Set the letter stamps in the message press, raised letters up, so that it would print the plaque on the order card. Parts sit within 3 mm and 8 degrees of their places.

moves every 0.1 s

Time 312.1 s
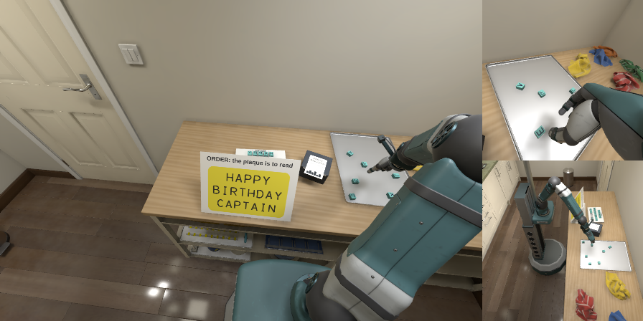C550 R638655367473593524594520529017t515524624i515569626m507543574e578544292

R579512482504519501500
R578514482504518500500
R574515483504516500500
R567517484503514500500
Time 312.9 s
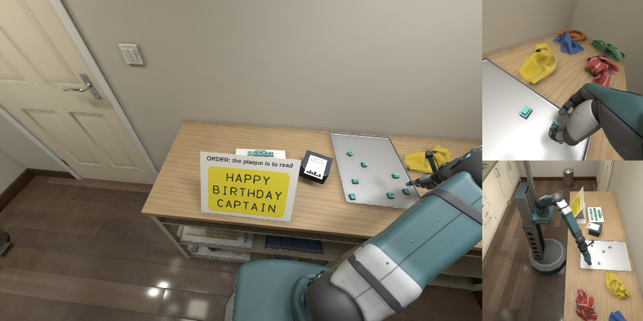C550 R679670359481591538598521500017t515524624i515569626m507543574e602564295

R502521499
R500512500
R500504500
hold
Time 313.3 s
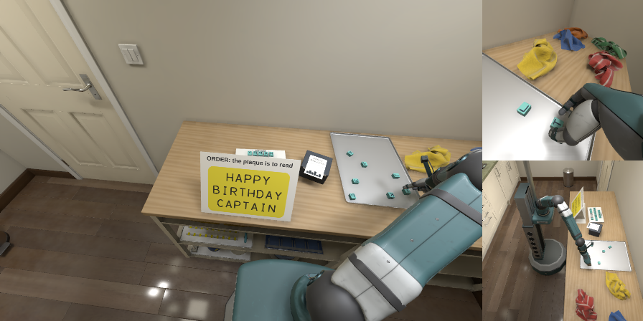C550 R679674359481591538598520500017t515524624i515569626m507543574e604567297

hold
hold
R499503499
R499507498500501500500
R499511498
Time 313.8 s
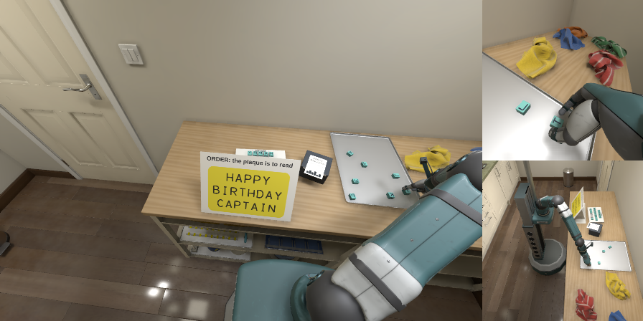C550 R679676358481590538598521499017t515524624i515569626m507543574e604567297

R499512500t500505500i500494500
R500510500500500500500
R500506500t500505500i500493500
R501503500t500504500i500495500
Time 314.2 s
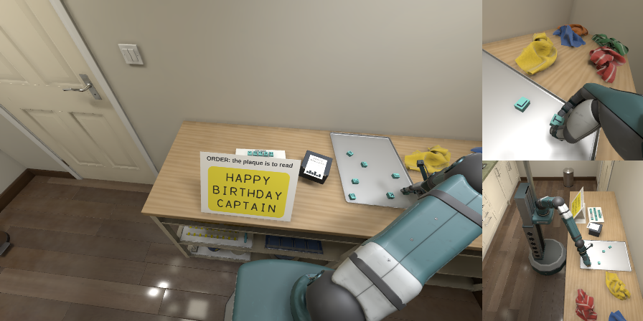C550 R679680358481590538598521499010t515529624i515563626m507543574e605569297

R502501500t500504500
Rt500501500i500496499
Rt501505499i501493498m500500499
R500495500t501509497i502490496m500500497
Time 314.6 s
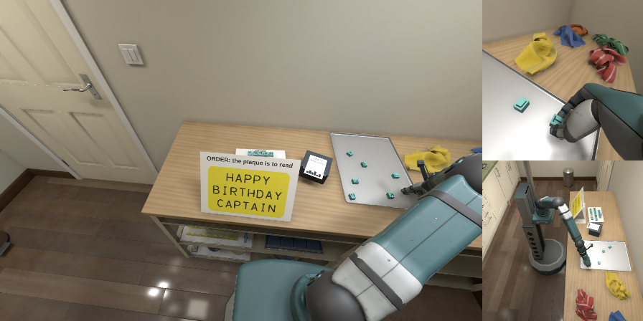C550 R680680358481590538598521499008t515529625i515561626m507543573e606570297

R499489500t501511497i502490497
R498481500t501512497i502489497m500500497
R494478499500501501500m500500497
R480483498501503503500m500500497
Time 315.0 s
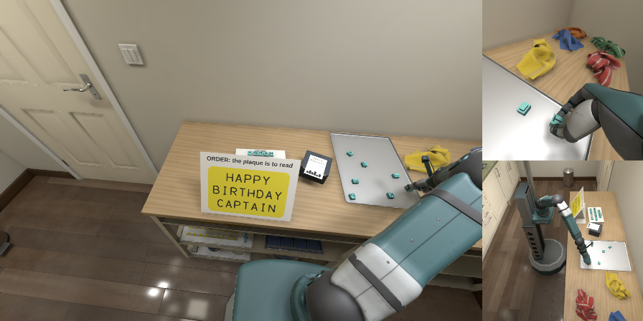C550 R678672358481590539598522498007t515530624i516561626m507544569e603566296

R463493496503505505500m500500497
R444500495504508508500
R431502493504509510500t500510497m500500497
R424503493504509511500
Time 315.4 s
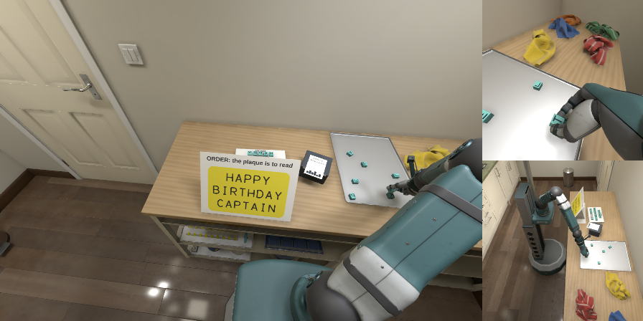C550 R654672355476585546594532489007t515530624i516561626m507544566e594555294

R422503493503509511500t501509498i501490497m500500497
R421503494502509512500
R421503494502508511500i501489497m500501498
R420503495501506511500
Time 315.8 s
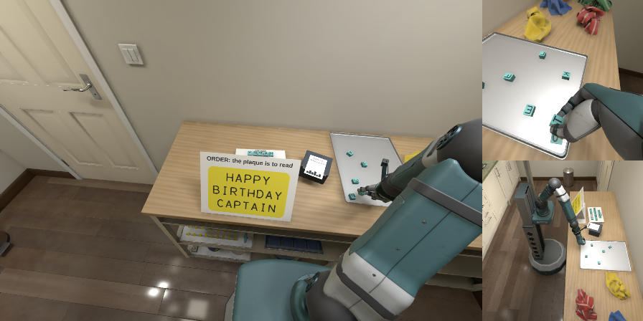C550 R622673352470579553586547479007t515530624i516560626m507544564e581546293

R421503495500505510500
R422502496499503510500t501508498i501492497
R425503496499502509500t501506498i501494498
R437504497499501508500t501505499i501495499m500500501
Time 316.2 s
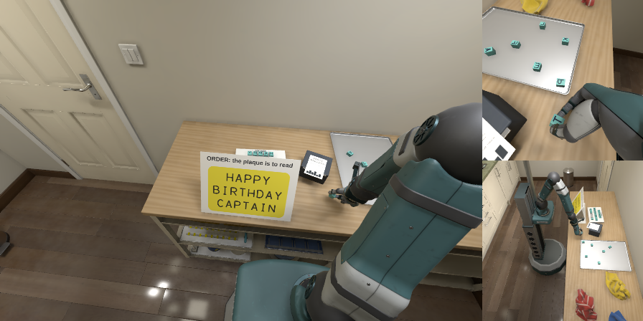C550 R592674349463575555578557475008t515530624i515560626m507545563e568540292

R453505499499500506500t500506498i501493498m500500502
R473510501t501510498i502490497
R488515502m499500500
R496515502
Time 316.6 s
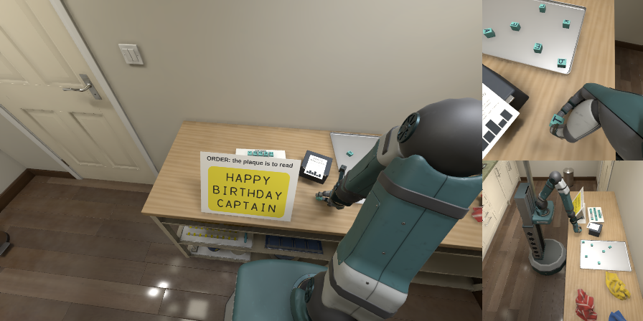C550 R582678349460574554576560475007t515530624i516560626m506545565e565541295

R498510501t501508498i501492498m500500499
R499504500t500503499i500497499m501500500
Rt500499500i500501500m501500501
Rt500496500i500503500
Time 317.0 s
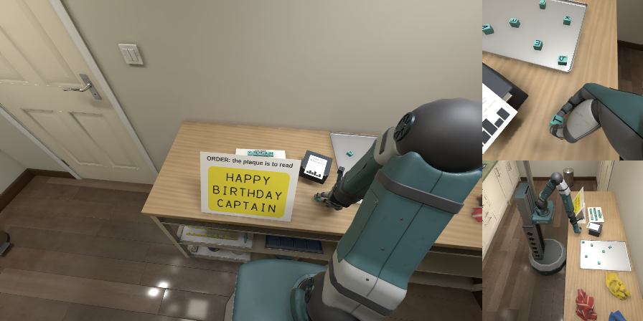C550 R582680349460574554576560475009t515529625i516562626m507545565e566542297

Rt500495500i499505500
Rt500494500i499508499m499499503
Rt500498500i499506499m499499505
Rt500501500i499506500m499500504
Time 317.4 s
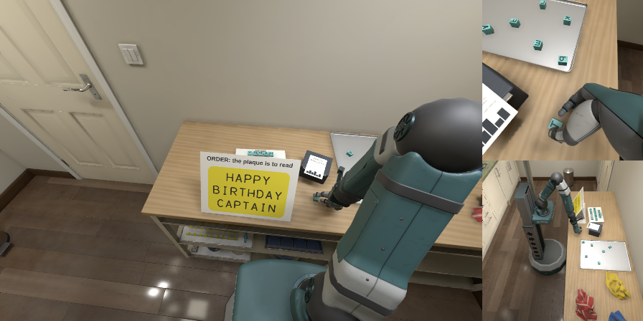C550 R582680349460574554576560475016t515524625i516566625m506544569e566542297

Ri499505500m500501504
Rm500501503
Ri499505501m500500502
Rm500500502
Rm500500502
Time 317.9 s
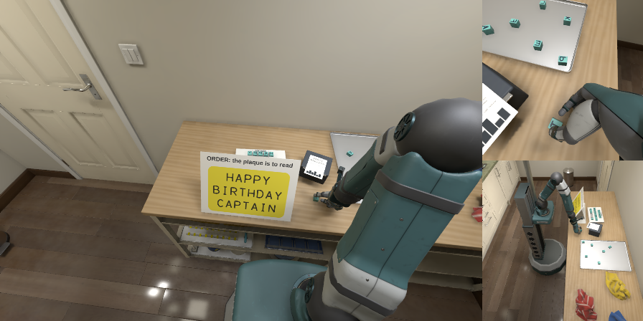C550 R582680349460574554576560475014t515526625i515567625m506544572e566542297

R500500500t500497500i499509501
R500496500i499510501
R500490500t500497500i499511501m500499501
R500484500
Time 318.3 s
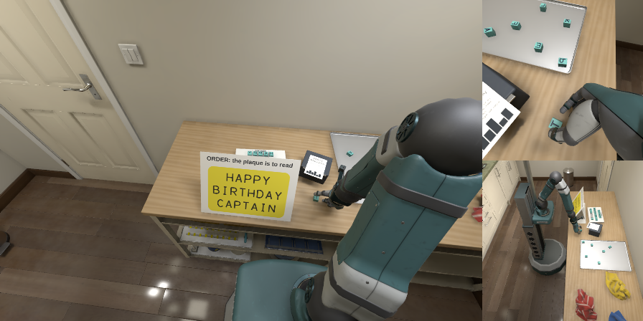C550 R582677349460574554576560475022t515523625i514576626m506544574e565541295

R500481500500498500500i500499500
R500486502499490497500i501495500
R500494503498480493500
R499499505498467488500i500496500
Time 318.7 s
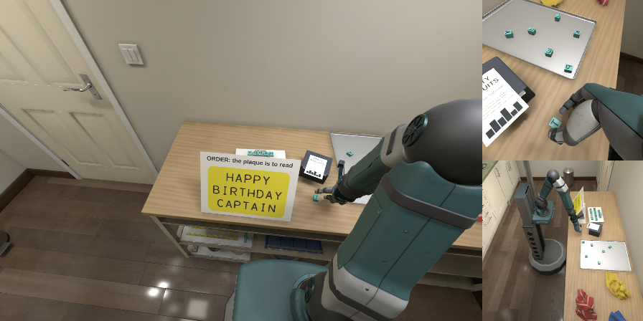C550 R582673349455578544583554490020t515522625i515573626m506543574e563538290

R498500506497457484500
R496500505496452482500
R495500506496450481500
R494500506496449480500
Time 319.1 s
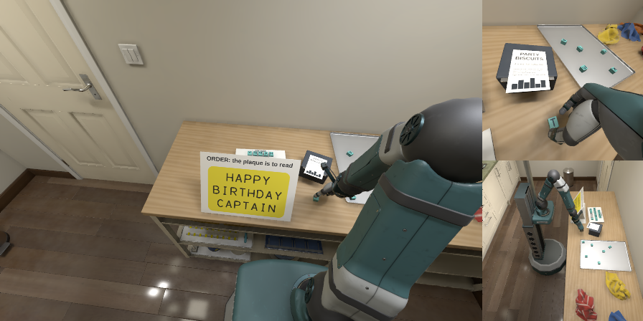C550 R581673350459591508582532548020t515522625i515571626m506543574e563539292

R493500506496449479500
R492501505496451479500
R492501503496455481500
R494502502497466485500
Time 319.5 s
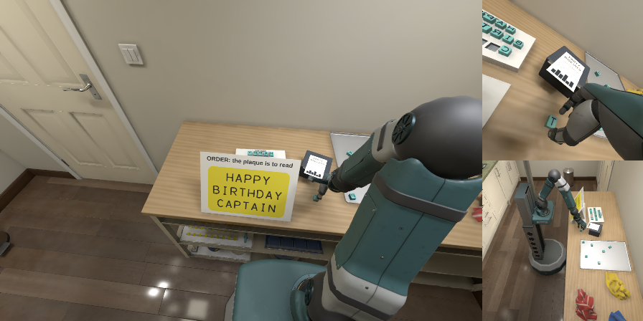C550 R580674351490598484541518589020t515522625i515571626m506543574e561539293

R495505502498479491500
R497512501499490496500
R498517501t500505500i500493500
R499515500
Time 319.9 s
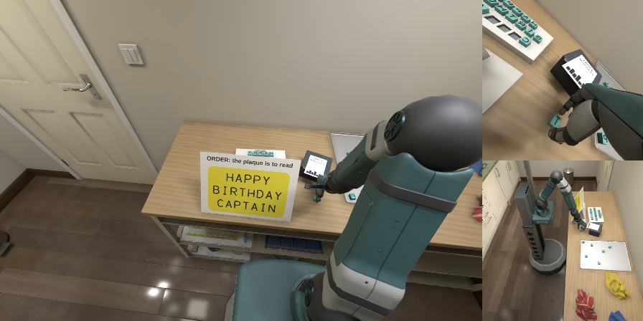C550 R579679351498598482530518594016t515524625i515568626m506543574e561541297

R500510500t500505500i501493500
R500505500t500505500i501495500
Rt500501500
Rt500504499i500494498
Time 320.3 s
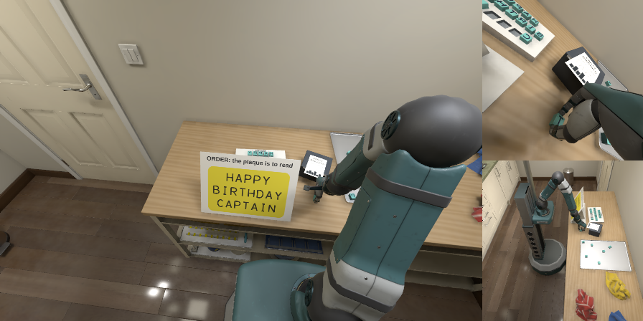C550 R579681351498598482530518594011t515527625i516564626m506543574e562543299

R500499500t501508498i501490497m500500497
R500494500t501510497i501490497
R500488500t501511497m500500497
R499480501m500500497
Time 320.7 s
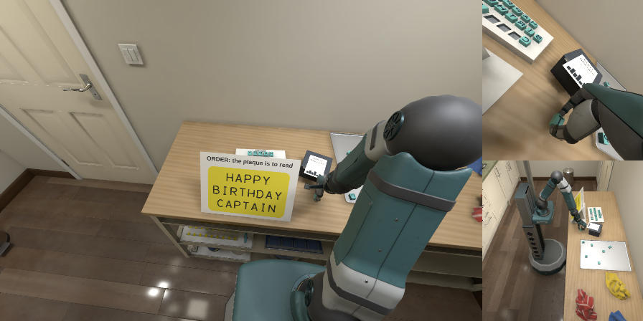C550 R579677351498598482530517594009t516528624i515563626m507543571e562542297

R497472504500499500500m500500497
R490464514500498501500i502490497m500500497
R482458526499496502500
R471454538498494503500t500509498m500500497
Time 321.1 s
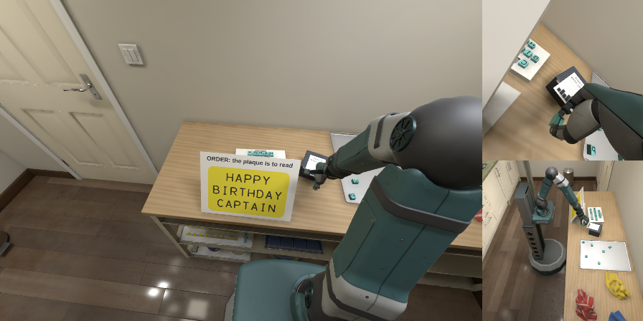C550 R574662359497598482526519595009t516529624i516563626m507543568e556536288

R462454544497494504500
R455462544497494504500
R450476542497494504500t501509498i501490497m500500497
R447493537497494504500
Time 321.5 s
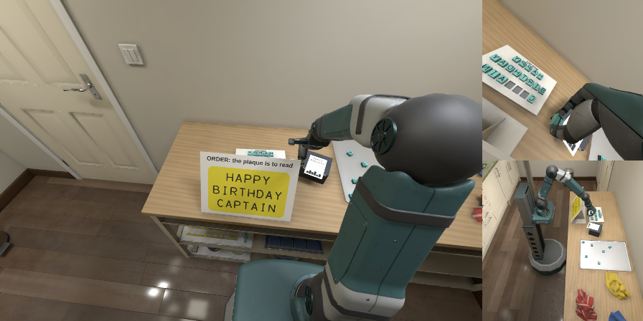C550 R556648376494597477516524596010t515528624i516563626m507543564e550536289

R444508533497494503500
R441525528497494503500m500501499
R439537524497494503500
R445544518497495502500
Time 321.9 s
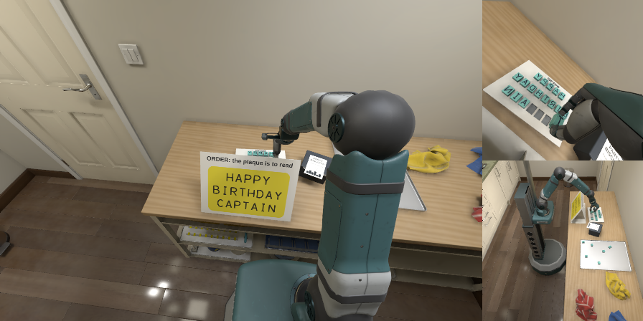C550 R533659387492595471507529595010t515528624i516563626m507544563e544543303

R455543511498496502500
R471533505499497501500
R486521502
R495512501
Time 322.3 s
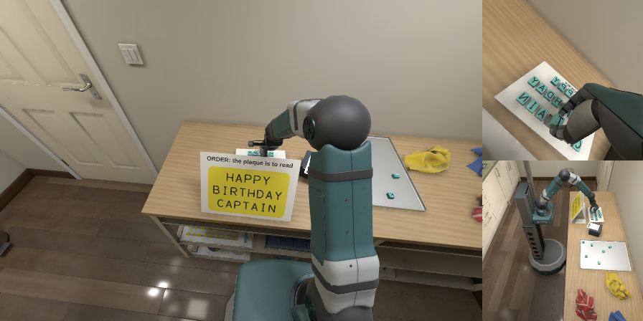C550 R523670389493595469503531595010t515528624i516563626m507544563e539551313

R498508500
hold
hold
hold
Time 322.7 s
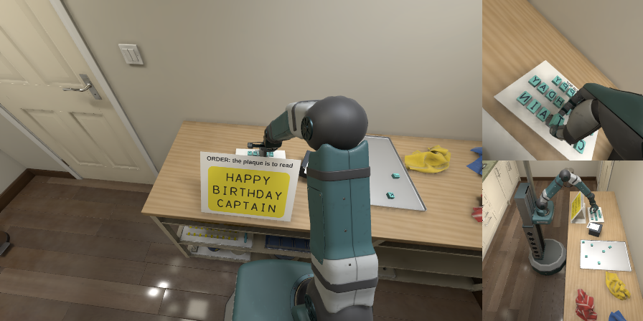C550 R523672389492595469503531595010t515528624i516563626m507544563e538552314

R499502498506501501500
R499504497511502503500
R499506497509502502500
R500508499
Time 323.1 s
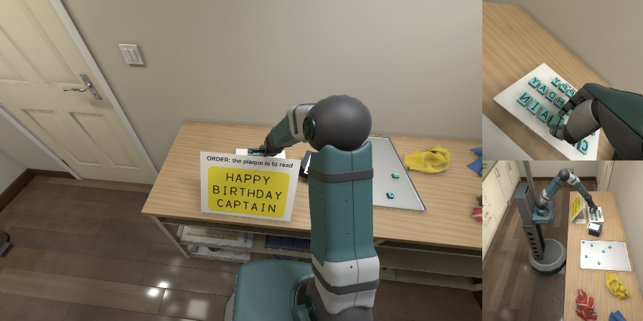C550 R522674389489597480504521598010t515528624i516563626m507544563e538551313

R500508500
R500505500
R501502500
R502501502
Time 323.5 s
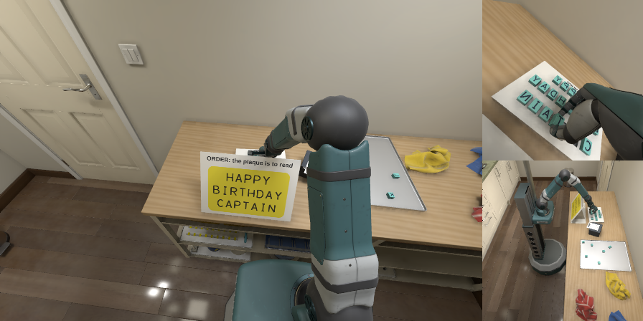C550 R522676389489597480504521598010t515528624i516563626m507544563e538552314

R502501502
hold
hold
R500501500
R500502500
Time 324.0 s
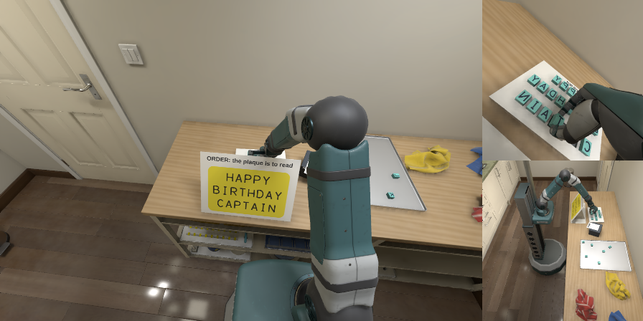C550 R523676389490597480504521598010t515528624i516563626m507544563e538552314

R500502499
Rt502510497i501491497m500501500
R499502499t502508498i501493498
Rt500503499i500498499m499500500
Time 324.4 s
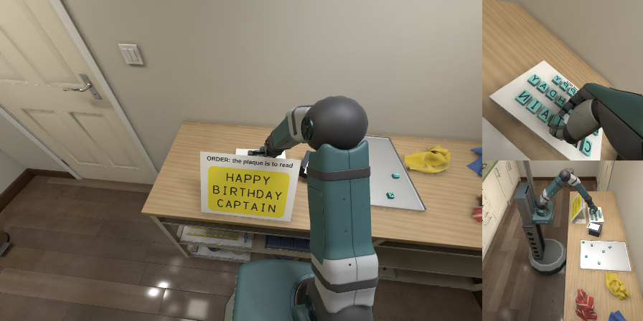C550 R523676389489597480504520598010t516528624i515562625m507545563e538552314

Rt499499500i500501500m500499500
R500502499t499497500i500503500
Rt499496500i500505500
Rt500497500
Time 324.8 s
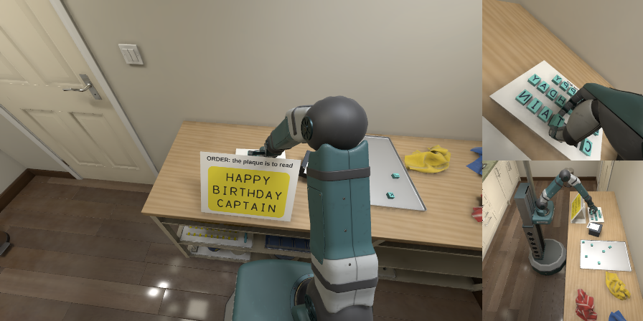C550 R523676389489597480504521598014t515525624i516563625m507544563e538552314

Ri500505501
Rt500501500i500505501
Rt500501500i500506501
hold
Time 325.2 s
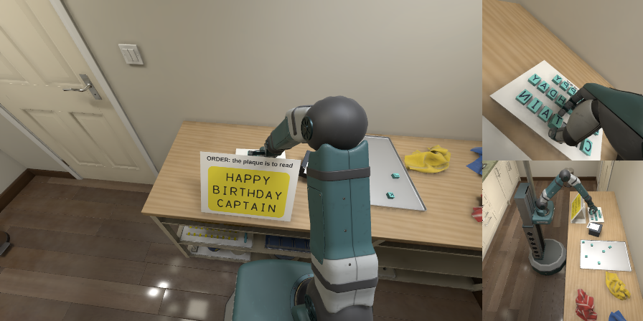C550 R523676389489597480504521598015t515524624i516565624m507544563e538552314

Ri499507502
hold
Ri499507502
hold
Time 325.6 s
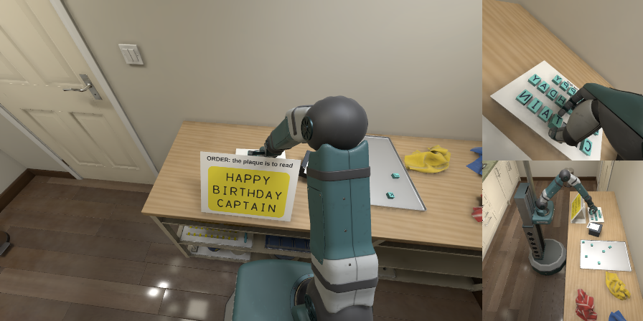C550 R523676389489597480504520598015t515524624i516565625m507544563e538552314

Ri499508501
Rt500498500i499512501m500500502
Rt500499500i499513501m500499506
Rt500499500i499513501m500499508
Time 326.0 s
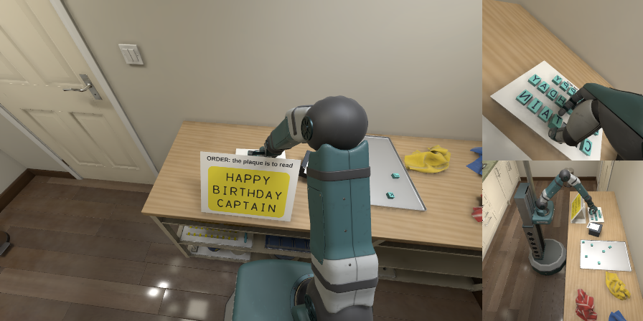C550 R523676389489597480504520598018t515523624i516568625m507544565e538552314

Rm500499507
Ri498511501m499500505
Rm499501504
R500502500i498511501m500500502
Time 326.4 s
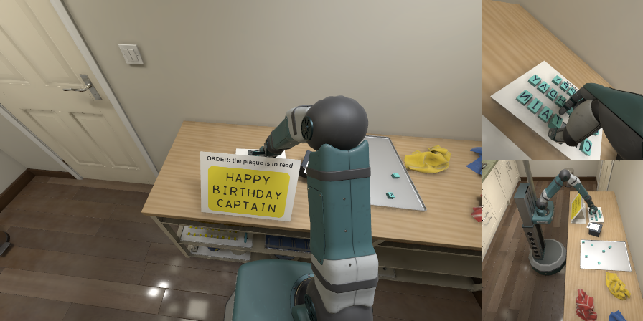C550 R522676389489597480504520598018t515523624i515570625m506543573e538552314

R500502500499501500500m500501502
Rt500505500i499500501
Ri500496500
Ri500494500
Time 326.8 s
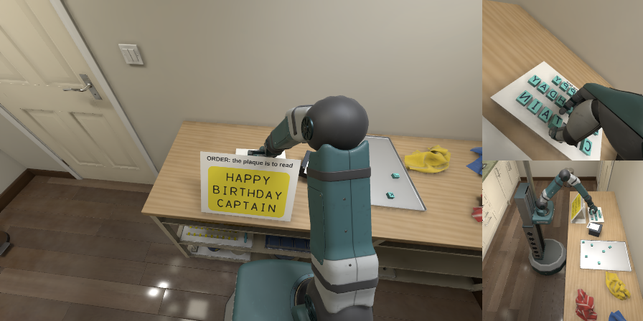C550 R522676389489597480505520598016t515526624i515571626m506544574e538552314

Rt500504500i500493499
Rt500504500i500494500
R501502499500500500500t499500500i500498500
Rt500504499i501496499m500500499
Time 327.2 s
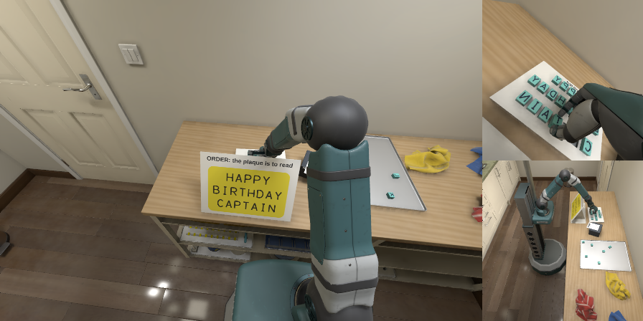C550 R522676389489597480505520598011t515528625i515565626m506544575e538552314

Rt500508498i501492498m500500497
R500501500t501510497i501491497
Rm500500497
Rt501511497i501491497m500500497
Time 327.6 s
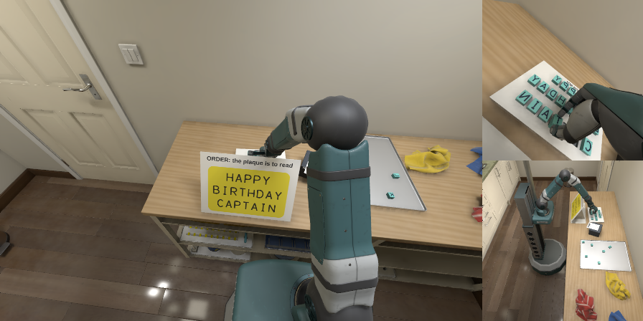C550 R523676389489597480505520598010t515529624i515563625m506544572e538552314

Ri501491498m500500497
R500499500m500500497
R500495500
R500489500m500500497
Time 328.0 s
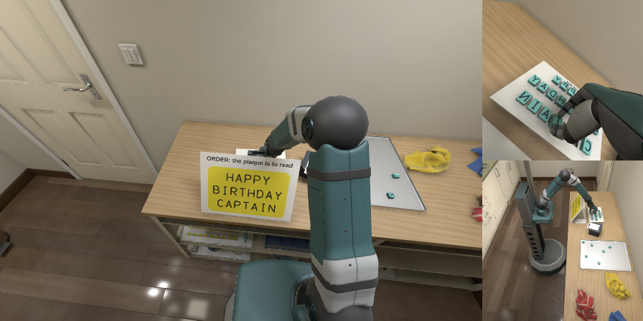C550 R523675389489597480505521598009t515529624i515564625m506544568e538552314

R502479499
R506471499500502500500
R520464495501506501500m500500497
R536460491501510501500
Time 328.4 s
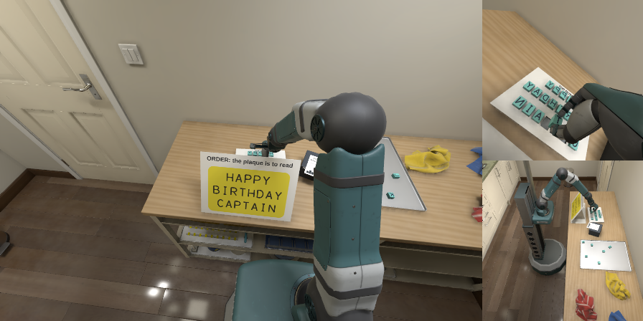C550 R526664388488597481508520598009t515530624i515564625m506544566e541546306

R550459484502514502500
R559462478503517502500m500501498
R561473473503518502500
R561487468503518502500
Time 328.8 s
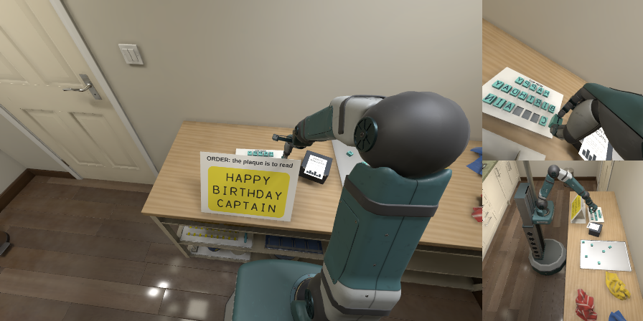C550 R547649380481598489530516594010t515530624i515564625m506545563e548537291

R558505463503518501500
R555520459504518501500
R552536454504519501500
R549548452503519501500
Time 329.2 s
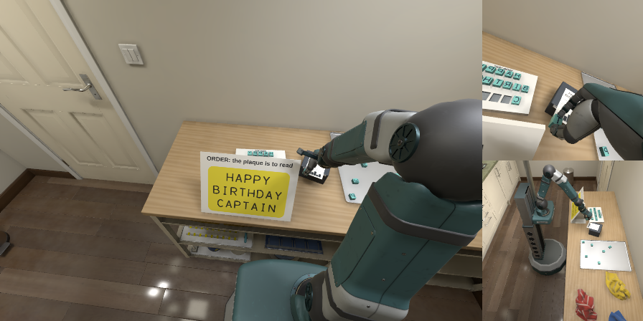C550 R568656365477597500553512584010t515530624i515564625m506545562e553534284

R540551456503516501500
R529547465502512500500
R518537478501507500500
R510527490
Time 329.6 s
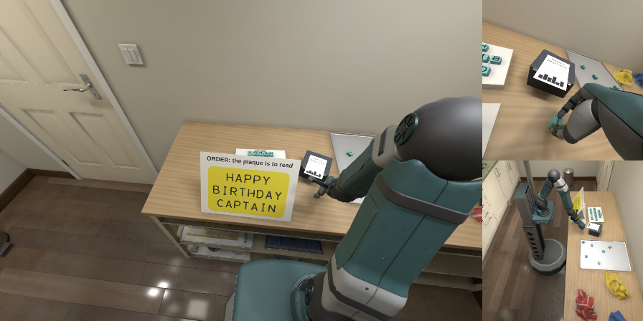C550 R579674351477597507567511574010t515530624i515564625m506545562e562540293

R504518496
R502511498t500507499i501492498
R502505499t500502499i500497499
Rt500499500i500501500
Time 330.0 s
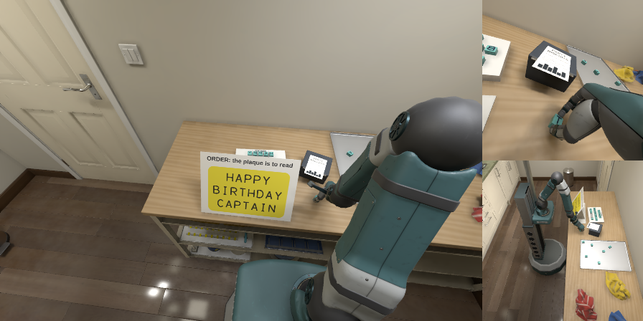C550 R581680350477597507567510573011t516528624i515563625m506545562e565543298

R501501500500500500500t500498499i500504500
Rt500497500i500505500
hold
Ri500503500m500499503
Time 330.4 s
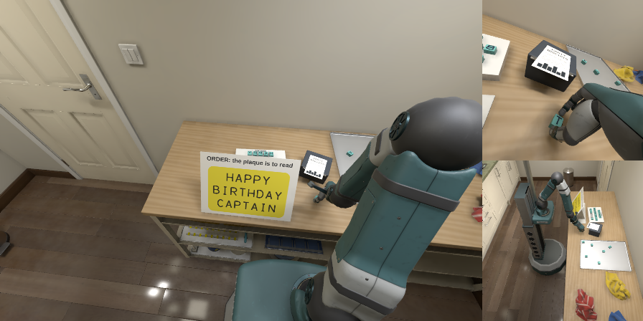C550 R581680350477597507567510573016t515526624i515568625m506545562e565543298

Rm500498507
Rt500499500m500499508
Rm500499507
Rm500500505
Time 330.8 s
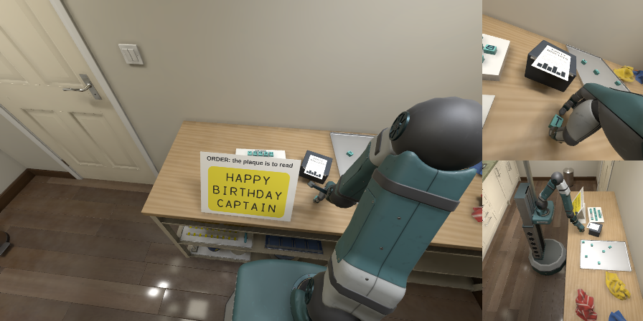C550 R581680350477597507567510573017t515525624i515570625m507543570e565543298

Rm500500502
Rm500500502
Rt500498500i500501500
R500496500
R500491500m500501501
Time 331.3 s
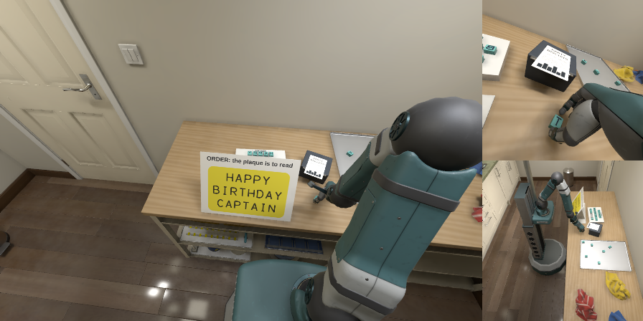C550 R581679350477597507567510573018t515523624i515571625m507543573e564542297

R500484500
R500481499
R500486500499500500500
R500495500497500501500
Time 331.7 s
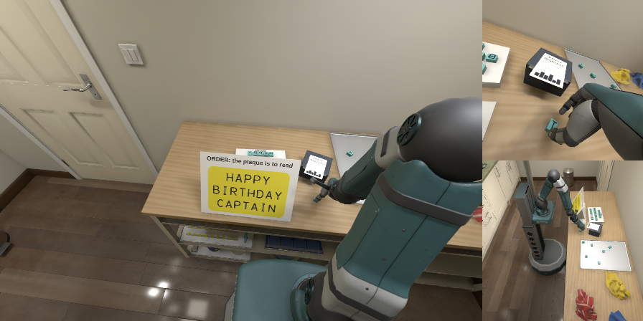C550 R581673350477597507567511573019t515523624i515571625m507544574e562539292

R499501501496499502500
R499503500495499502500
R500505500496499501500
R500509500
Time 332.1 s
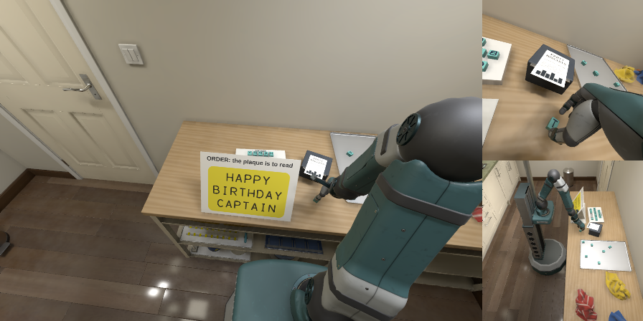C550 R580674350475597501566516573019t515523624i515571625m507544574e562539292

R500514500499499500500
R500516500t500504500i500495500
R500514500
R500509500i500495500
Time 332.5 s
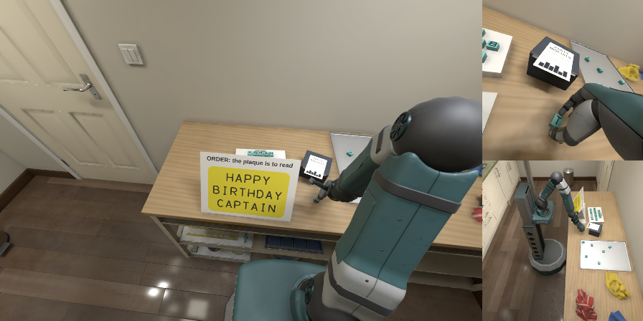C550 R580680350475597499566517574015t515525624i515568625m507544574e564542297

Rt500503500i500495500
Rt500503500i500496500
hold
R500499500t500501500i500497499
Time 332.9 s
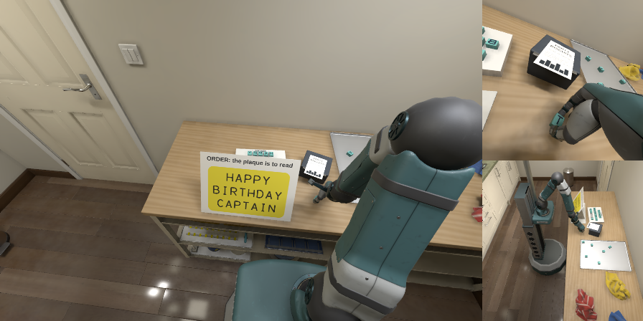C550 R580681350475597500566517574012t515527624i515565626m507544574e565543298

R500495500t500505499i501494498m500500498
R500489500t501509498i502490497m500500497
R500479501m500500497
R497471504500499500500t501510498i501491498m500500497
